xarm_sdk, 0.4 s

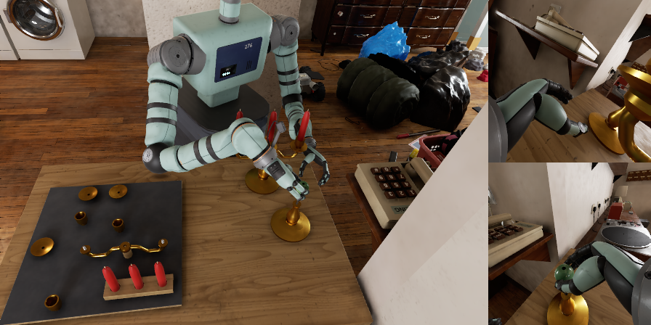R 582 -146 181, 26 66 -70, 93 -37 -1, 28, tips 13 18 104, 18 58 106, 3 58 105. L 515 -3 67, 45 -84 -30, -88 -47 0, 52, tips 13 -7 105, 18 -72 105, 4 -72 105. Base. Camera 884 -623 790, -53 47 -71, 61 79 7
right.set_servo_cartesian([582.0, -146.3, 180.6, -179.6, -45.6, 67.9])
right.set_gripper_position(296)
right.move_thumb(12.9, 17.6, 104.2)
right.move_index(17.8, 58.4, 105.7)
right.move_middle(3.1, 58.2, 105.1)
left.set_servo_cartesian([515.0, -3.1, 66.5, 180.0, -72.7, -61.8])
left.set_gripper_position(548)
left.move_thumb(12.8, -7.2, 104.7)
left.move_index(17.7, -71.8, 105.4)
left.move_middle(3.5, -71.6, 105.4)
base.move(0.0, 0.0, 0.0)

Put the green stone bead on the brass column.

right.set_servo_cartesian([582.0, -146.7, 174.5, -179.5, -45.6, 67.9])
right.set_gripper_position(139)
right.move_thumb(13.9, 29.5, 101.8)
right.move_index(17.4, 50.4, 104.0)
right.move_middle(3.3, 54.8, 104.2)
left.set_servo_cartesian([515.2, -3.1, 66.4, 180.1, -72.7, -61.9])
left.move_thumb(12.9, -6.9, 104.7)
left.move_index(17.7, -71.8, 104.6)
left.move_middle(3.5, -71.2, 105.3)
